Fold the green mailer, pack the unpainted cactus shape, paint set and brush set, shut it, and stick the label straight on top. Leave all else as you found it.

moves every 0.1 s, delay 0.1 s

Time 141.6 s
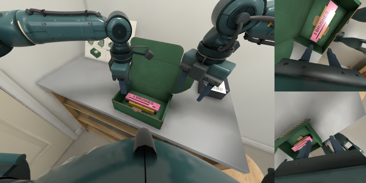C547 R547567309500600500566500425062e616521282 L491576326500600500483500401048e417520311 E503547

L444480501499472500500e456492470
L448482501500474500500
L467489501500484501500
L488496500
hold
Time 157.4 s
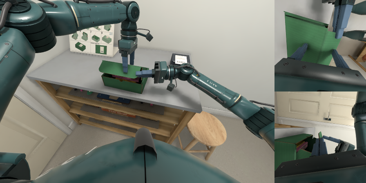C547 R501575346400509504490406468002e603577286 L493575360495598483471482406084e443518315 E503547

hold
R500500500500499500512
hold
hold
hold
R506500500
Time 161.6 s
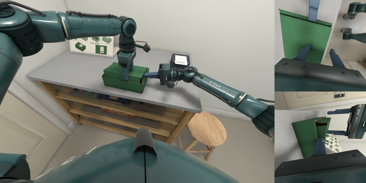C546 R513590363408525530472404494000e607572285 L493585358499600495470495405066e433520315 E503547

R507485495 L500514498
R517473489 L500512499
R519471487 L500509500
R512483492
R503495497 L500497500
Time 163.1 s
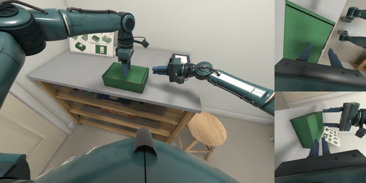C547 R525581362415527546471404503016e617564279 L490582361498600492489492401051e435520315 E503547

R515501510498514501500 L492498509501485500500e500496499
R509501507499509500500 L496499505501491500500
R508501505499508500500 L496498505501492501500
R505501505499508501500 L496498505501492501500
R508502506498508501500 L496498506501492500500
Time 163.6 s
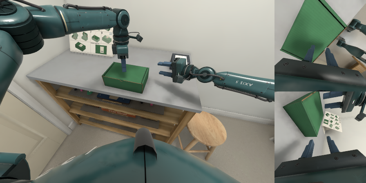C547 R533581367429528564474404513044e622549278 L486580366499600493514494401036e435519315 E503547

R512502506498508500500 L496499506501492500500
R513503506498509500500 L496499505500492500500
R512502506499509500500 L496499505500492500500
R511502507498510500500 L495499506500491500500
R519504512497518500500 L491497512501482501500
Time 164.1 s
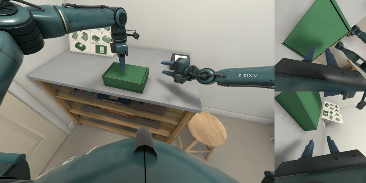C547 R538582370439529574478404519044e618530283 L484580369500600494529494404036e435519315 E503547

R531506519495528500500 L486495518502472501500
R542507523494535500500 L481494522502465501500e505499501
R548508524494539501500e475483516 L479494525502461501500e508500500
R551508524494542501500e483502515 L479493527503459502500
R552510522493544501500e489517515 L479493527503458502500
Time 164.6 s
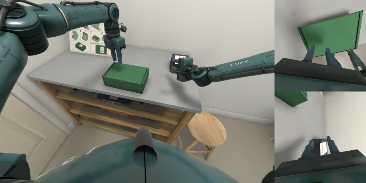C546 R558585381488536593495407535044e607515290 L476577380501600497577497436036e438520316 E503547

R541509516493536501500e491521514 L482494522502466501500
R521507507496519501500 L490497512501482500500
L498499503501495500500
R500500500500501500500
hold
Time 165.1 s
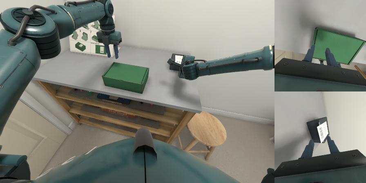C547 R572588386524542587511409540044e603522295 L470575387500600500596500471036e444523317 E503547

hold
hold
R503503511e502513502
R507508521500501500496e503525504
R509511524e501527505
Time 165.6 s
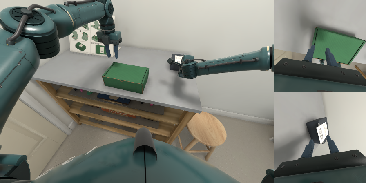C546 R573588389525542587511409541044e603523295 L470575387500600500596500470036e444522317 E503547

R506509521500500501485e499520504
R503506515e497513504
R502504508500500500469
R501502503
hold
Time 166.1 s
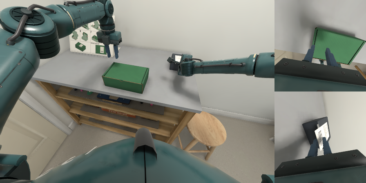C547 R575592397526542587512409541017e602533297 L470575387500600500596500470036e443523317 E503547

hold
hold
hold
hold
hold
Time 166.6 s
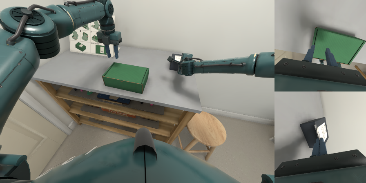C546 R576591398526540588511408539000e602533298 L470575387500600500596500470036e444523317 E503547

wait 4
R499504497
R498499494
R497492491
R496480488
R498461491
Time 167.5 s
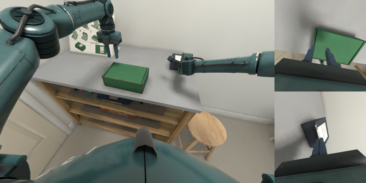C547 R575590396525542587511409540000e603531296 L470575387500600500596500470036e443523316 E503547

R496449493500500500500e507471488
R485447491e499468492
R470456487501500500500e491473498
R455473483e481482507
R447489481501500499500e473490514
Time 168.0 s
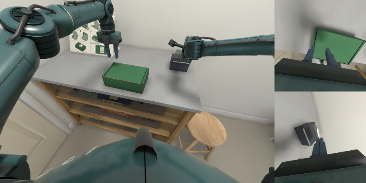C546 R568566391525541587512409540000e604518293 L470575387500600500596500470036e443523317 E503547

R443498481502500499500e467495518
R443501481502501499500e462497519
R442502480502501500500e459499518
R441501480502500500500e456501517
R442502480502500499500e454502515
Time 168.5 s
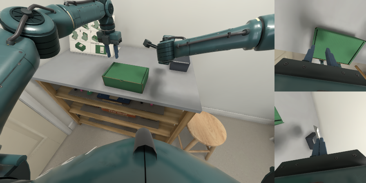C547 R542563382527539588511408537000e587514301 L470575387500600500596500470036e444523317 E503547

R443502481502500499500e451503512
R442501481e450505509
R443501480502500500500e449507506
R443502480e446507502 L500500500
R444504482503500499500
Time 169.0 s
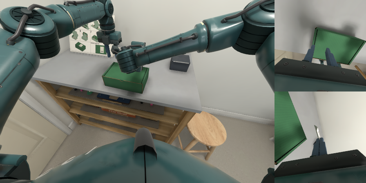C547 R510564372527535589510407534000e561516307 L470575387500600500596500470036e444522317 E503547

R452513488505500498500
R463522494508500498500
R480517499506500499500
hold
hold
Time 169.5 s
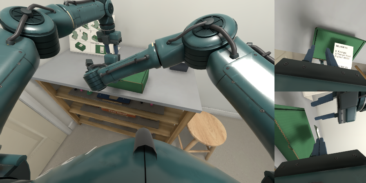C547 R485570365528526592508403525000e538525306 L470575387500600500596500470036e444522317 E503547

R500500500
R499502500
R497511500
R496522499 L502501500
R497527499 L513505498
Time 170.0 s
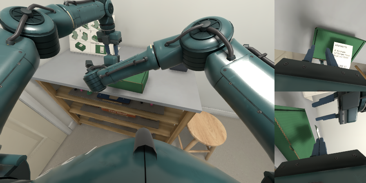C546 R485572366528526592508403524000e537526307 L470575387500600500596500470036e444522317 E503547

R499525499e498521502 L526510497
R500522498e500520502 L534512496
R500519498e499517501 L534512495
R499514498e498512500 L532512495500499500500
R499510498e500512501 L530512496
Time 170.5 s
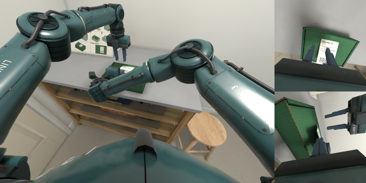C547 R484584365528526592508403525000e535536307 L481579386500600500596500470036e451525317 E503547

R500505499 L520507498
L507503499
hold
hold
L500513500
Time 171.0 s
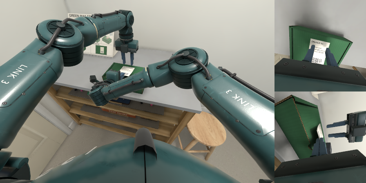C547 R483588364528526592508403525000e535540307 L491584384500600500596500471036e457528317 E503547

R500500500500500499512 L500525500
R500498500 L500525500
R500494498500500500509 L500514500
R497491489 L500505500
R497490480500500500540
